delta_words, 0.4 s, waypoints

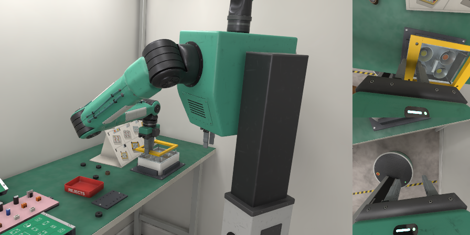R 174 455 1362, 0 100 0, 49 0 87, 56. L -98 523 1414, 1 100 0, 49 0 87, 25. Base. Camera 635, 1 24 97, 100 -6 0

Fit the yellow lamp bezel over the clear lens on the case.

R right 0 L right 9 down 1 near 6 tipaway 0 close 25 B500500500
